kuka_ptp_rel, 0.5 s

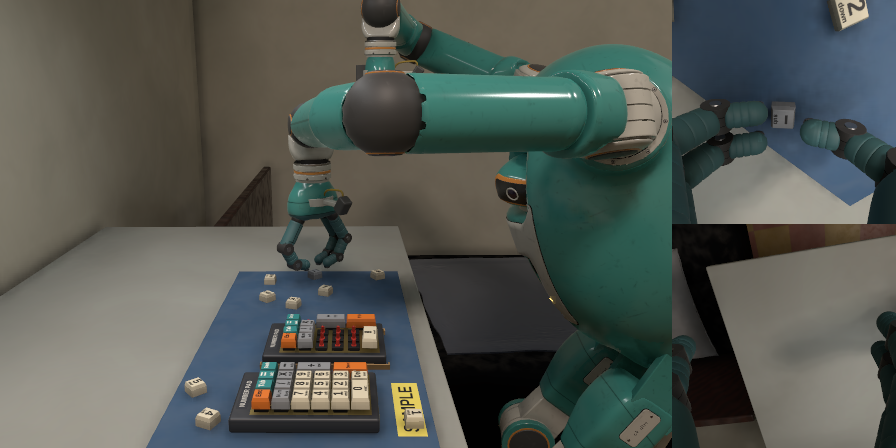R joints 125 69 -67 119 116 -98 -9, 392 -133 221, 0 0 -100, 0 100 0, 126, tips 0 -75 146, 12 74 147, -12 74 147. L joints 105 58 -78 106 -89 84 117, 485 128 29, 0 1 -100, 69 72 1, 21, tips 0 19 129, 12 -18 130, -12 -19 131. Torso joints 404. Camera 337 1071 349, 11 -96 -25, -99 -12 -1

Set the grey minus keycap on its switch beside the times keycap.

L: PTP_REL {A1 -0.84, A2 -0.35, A3 -0.39, A4 -0.15, A5 -0.93, A6 -0.71, A7 0.06}
L: GRIP(9.8)
L: SET_thumb({thumb_x 0.0, thumb_y -6.2, thumb_z -0.8})
L: SET_index({index_x 0.0, index_y 6.4, index_z 0.1})
L: SET_middle({middle_x 0.0, middle_y 7.0, middle_z 0.1})
